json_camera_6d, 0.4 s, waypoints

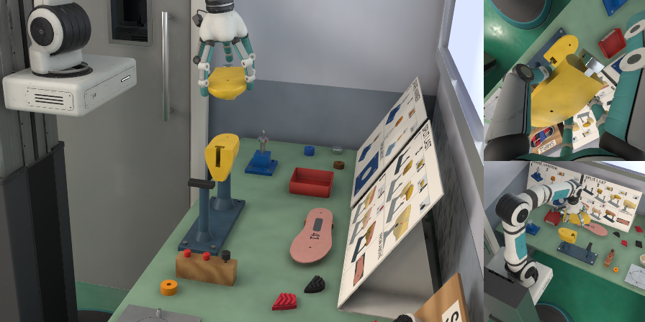R -30 -183 1302, 10 90 42, 94 5 -33, 90, tips 0 -45 149, 112 -36 129, 29 38 156, -31 59 148, -79 -24 147. Base. Camera 1521, 3 -93 -37
{"arm": {"position": [-0.030, -0.183, 1.302], "rotation": [0.317, -0.427, 0.847, 0.943, 0.049, -0.329], "gripper": 0.090, "thumb": [0.000, -0.045, 0.149], "index": [0.112, -0.036, 0.129], "middle": [0.029, 0.038, 0.156], "ring": [-0.031, 0.059, 0.148], "little": [-0.079, -0.024, 0.147]}, "base": [0.000, 0.000, 0.000]}

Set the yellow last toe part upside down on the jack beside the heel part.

{"arm": {"position": [-0.054, -0.087, 1.266], "rotation": [0.510, -0.317, 0.800, 0.858, 0.115, -0.501], "gripper": 0.074, "thumb": [0.000, -0.028, 0.142], "index": [0.111, -0.036, 0.130], "middle": [0.023, 0.023, 0.154], "ring": [-0.027, 0.037, 0.147], "little": [-0.070, -0.019, 0.149]}, "base": [0.000, 0.000, 0.000]}
